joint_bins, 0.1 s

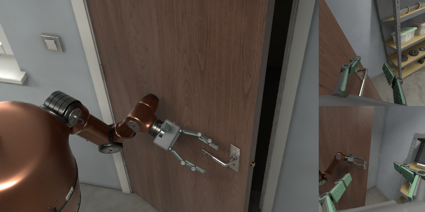R joints 29 43 7 125 -77 59 -46, 467 -91 1187, 32 94 -7, 89 -28 36, 138. L joints 3 22 39 142 -142 77 -34, 522 406 1017, 94 9 -32, -10 -84 -53, 80. Torso joints 338. Camera 967 -372 2301, -41 52 -75, 83 55 -8

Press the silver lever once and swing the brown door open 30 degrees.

128 128 128 128 128 128 128 255 128 128 127 128 127 128 128 149 128
